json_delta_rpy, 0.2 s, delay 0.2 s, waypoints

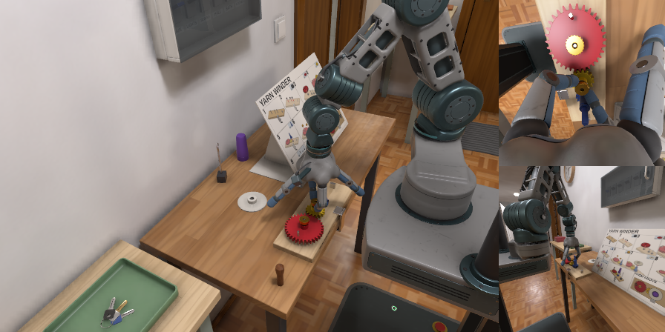R 325 24 830, 0 0 -100, 61 -79 0, 22, tips 0 -21 157, 120 0 142, 0 20 157, -120 0 142. Base. Camera 56 713 1500, 45 -66 -60, -85 -52 -7

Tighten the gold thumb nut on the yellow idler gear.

{"arm": {"position": {"x": 0.3, "y": -0.1, "z": 0.7}, "rotation": {"roll": -0.1, "pitch": 0.0, "yaw": 39.6}, "grip": 0.19, "thumb": {"thumb_x": 0.0, "thumb_y": -3.9, "thumb_z": 0.0}, "index": {"index_x": 2.3, "index_y": 0.0, "index_z": -2.7}, "middle": {"middle_x": 0.0, "middle_y": 4.6, "middle_z": -0.1}, "ring": {"ring_x": -2.0, "ring_y": 0.0, "ring_z": -1.6}}, "base": {"forward": 0.1, "left": 0.0, "turn_left": 0.0}}
